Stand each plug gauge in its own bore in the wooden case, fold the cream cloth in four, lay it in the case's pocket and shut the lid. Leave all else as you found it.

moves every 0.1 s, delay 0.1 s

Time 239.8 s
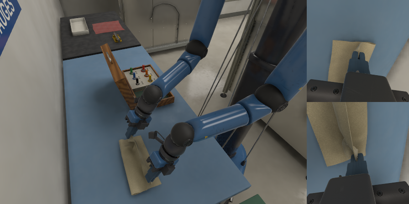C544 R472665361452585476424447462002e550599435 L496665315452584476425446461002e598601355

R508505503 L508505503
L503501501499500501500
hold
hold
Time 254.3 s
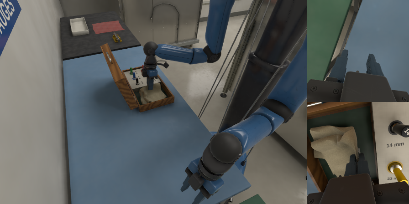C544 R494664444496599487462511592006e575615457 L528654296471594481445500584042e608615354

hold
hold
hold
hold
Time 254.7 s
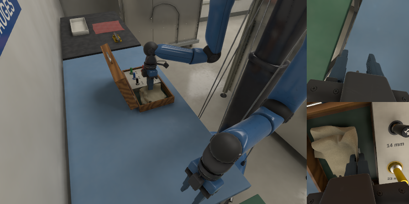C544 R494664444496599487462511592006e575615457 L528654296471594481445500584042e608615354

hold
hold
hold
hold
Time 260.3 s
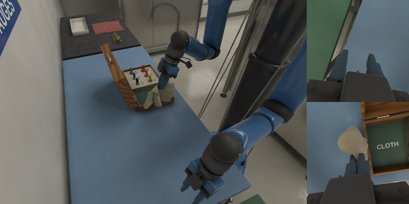C544 R508634406468594488463499593006e576615465 L528654296471594481445500584042e608615354

R508520481
R504513490
hold
hold
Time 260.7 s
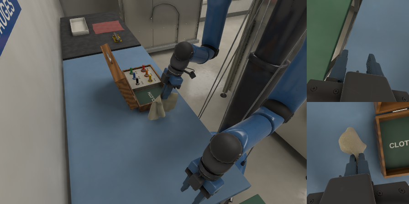C544 R511641399468594488463499593006e574615466 L528654296471594481445500584042e608615354

hold
hold
hold
hold
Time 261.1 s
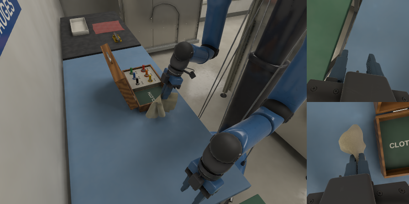C544 R511641399469594488462500593006e574615466 L528654296471594481445500584042e608615354

hold
hold
hold
hold
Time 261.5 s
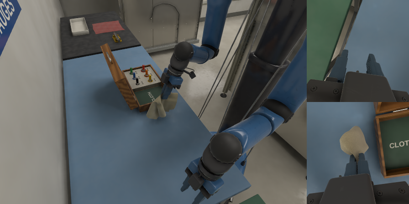C544 R511641399469594488462500593006e574615466 L528654296471594481445500584042e608615354

R500500500
hold
hold
hold
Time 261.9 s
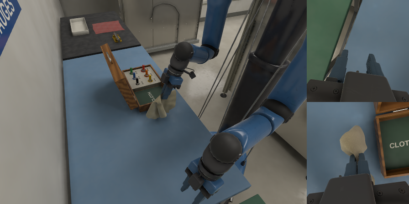C544 R511641399469594487462500593006e574615466 L528654296471594481445500584042e608615354

hold
hold
hold
hold
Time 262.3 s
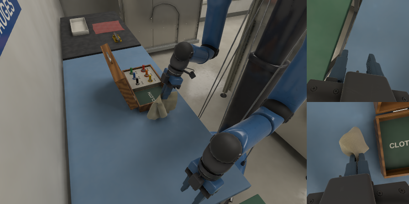C544 R511641399469594488462500593006e574615466 L528654296471594481445500584042e608615354

hold
hold
hold
hold
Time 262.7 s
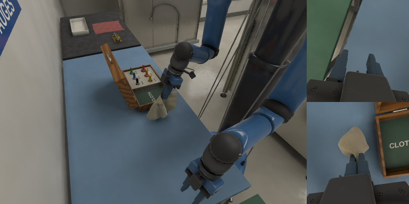C544 R511641399469594488462500593006e574615466 L528654296471594481445500584042e608615354

hold
hold
hold
hold
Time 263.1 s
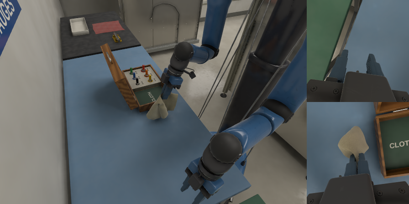C544 R511641399469594488462500593006e574615466 L528654296471594481445500584042e608615354

hold
hold
hold
hold
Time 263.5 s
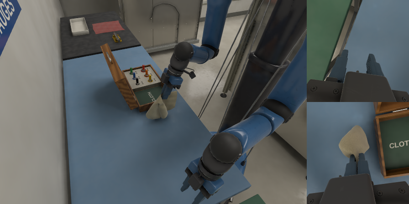C544 R511641399469594488462500593006e574615466 L528654296471594481445500584042e608615354

hold
hold
hold
hold
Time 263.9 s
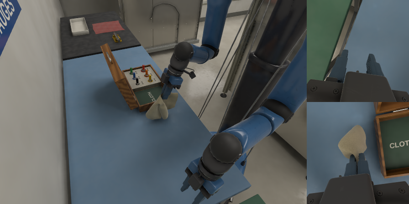C544 R511641399469594487462500593006e574615466 L528654296471594481445500584042e608615354

hold
hold
hold
hold
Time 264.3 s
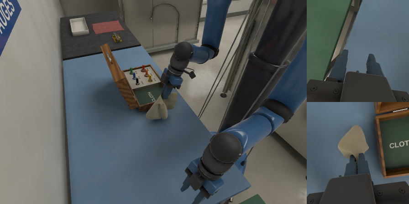C544 R511641399469594488462500593006e574615466 L528654296471594481445500584042e608615354

hold
hold
hold
hold
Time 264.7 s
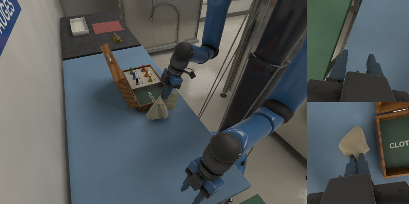C544 R511641399469594488462500593006e574615466 L528654296471594481445500584042e608615354

hold
hold
hold
hold
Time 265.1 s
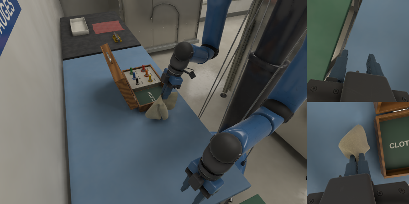C544 R511641399469594488462500593006e574615466 L528654296471594481445500584042e608615354

hold
hold
hold
hold
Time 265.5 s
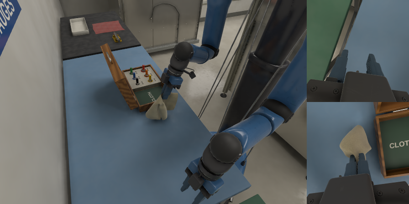C544 R511641399469594488462500593006e574615466 L528654296471594481445500584042e608615354

hold
hold
hold
hold
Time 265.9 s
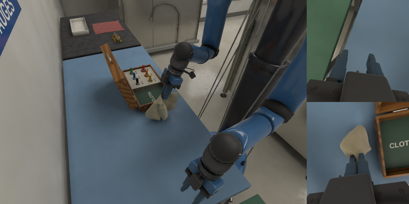C544 R511641399469594488462500593006e574615466 L528654296471594481445500584042e608615354

hold
hold
hold
hold
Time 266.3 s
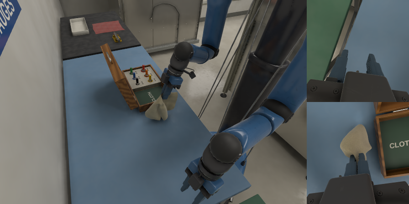C544 R511641399469594488462500593006e574615466 L528654296471594481445500584042e608615354

hold
hold
hold
hold
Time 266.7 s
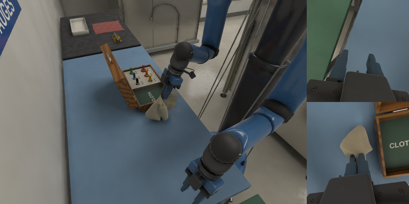C544 R511641399469594488462500593006e574615466 L528654296471594481445500584042e608615354

hold
hold
hold
hold
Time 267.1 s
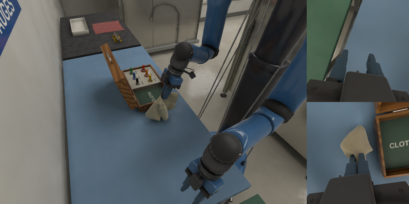C544 R511641399469594488462500593006e574615466 L528654296471594481445500584042e608615354

hold
hold
hold
hold
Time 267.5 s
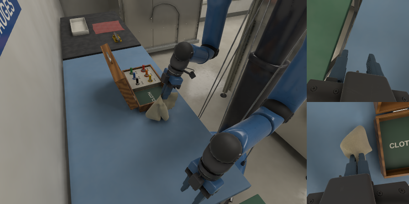C544 R511641399469594488462500593006e574615466 L528654296471594481445500584042e608615354

hold
hold
hold
hold
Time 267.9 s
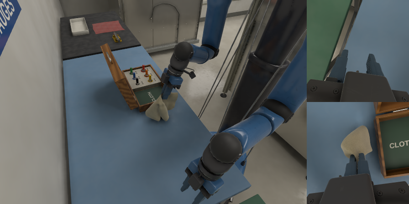C544 R511641399469594488462500593006e574615466 L528654296471594481445500584042e608615354

hold
hold
hold
hold
